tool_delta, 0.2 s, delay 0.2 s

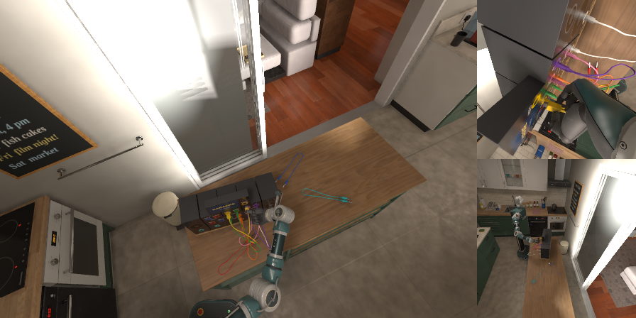R -122 1075 348, -99 4 12, 5 99 13, 2, tips 17 34 106, 18 56 109, 6 45 63, -10 43 56, -22 42 50. Base. Camera 2213, -12 84 53, 99 14 0

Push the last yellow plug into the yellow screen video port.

R504498503500502501498t501505498i501493496r500499500l501499500 B500500500
